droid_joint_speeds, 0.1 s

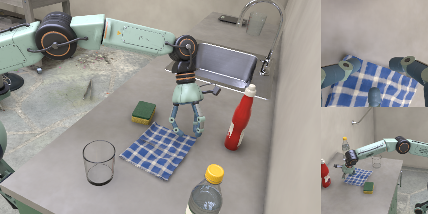R joints -33 53 39 -36 74 138, 651 279 969, 38 -34 -86, -19 -94 28, 46, tips 0 -30 147, 27 15 147, -28 16 147. Torso joints 218. Camera 759 -344 1469, -28 78 -56, 91 40 11

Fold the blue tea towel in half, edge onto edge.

[0.01, 0.12, -0.21, 0.02, 0.07, -0.06, 0.76, 0.000, 0.023, -0.005, 0.014, 0.005, 0.000, -0.035, 0.026, 0.000, 0.000]
